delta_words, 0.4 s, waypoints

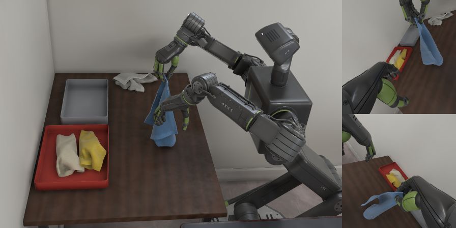R 29 810 1436, -1 100 0, -89 -1 -46, 0, tips 17 48 121, 23 60 125, 4 57 124, -13 54 122, -28 55 109. L 56 863 1217, 1 100 1, 88 0 -48, 66, tips 15 -6 125, 21 -87 126, 4 -87 125, -13 -88 122, -28 -90 109. Base. Camera 1935, 3 56 83, 100 -6 0

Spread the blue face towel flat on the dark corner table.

R down 1t503523487i498482493m500493497r500501500l500501500 L right 1 away 1 open 1t500500500i500500500m500500500r500500500l500500500 B500500500
